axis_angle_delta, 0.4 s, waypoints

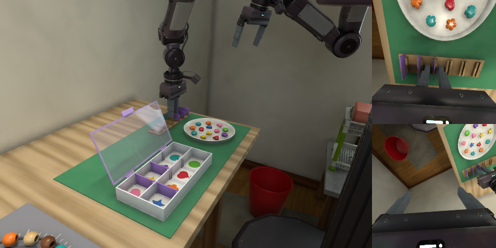R 377 -74 1066, 26 -4 -97, 25 97 2, 110. L 523 169 816, 0 0 -100, -14 99 0, 18. Camera -19 819 1169, 54 -73 -42, -79 -61 3

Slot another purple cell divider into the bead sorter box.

right position: 0.0 0.0 0.0
left position: 0.0 0.0 0.0; rotation: 0.36 -0.93 0.11 0.1; gripper: 0.0
